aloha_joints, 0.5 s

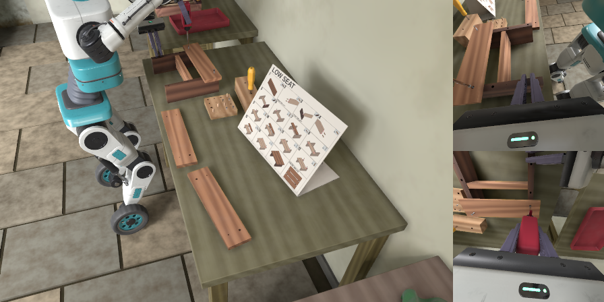R joints 116 -8 -101 69 -78 85 -94, 504 85 253, 30 -6 -95, 21 98 0, 42. L joints 96 64 -117 122 -58 39 -61, 347 98 102, -5 -71 -70, -100 8 -1, 10. Torso joints 332. Base. Camera -66 -1476 998, 32 64 -70, 90 -44 0
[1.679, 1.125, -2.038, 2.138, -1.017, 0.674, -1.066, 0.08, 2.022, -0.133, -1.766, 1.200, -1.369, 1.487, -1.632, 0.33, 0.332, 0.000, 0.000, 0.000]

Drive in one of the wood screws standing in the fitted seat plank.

[1.671, 1.110, -2.047, 2.128, -1.028, 0.669, -1.059, 0.08, 1.999, -0.137, -1.787, 1.204, -1.382, 1.465, -1.621, 0.22, 0.331, 0.000, 0.000, 0.000]
